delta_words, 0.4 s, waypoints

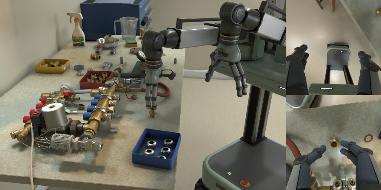R 33 542 1065, 0 100 0, -19 0 -98, 36, tips 0 -27 146, 12 26 147, -12 26 147. L 275 432 980, 0 100 0, -60 0 80, 126, tips 0 75 145, 12 -74 147, -12 -74 147. Camera 1361, 0 43 90, 100 1 0

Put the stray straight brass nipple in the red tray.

R right 1 down 23 tipaway 0 close 1t500500500i500500500m500500500 L right 0
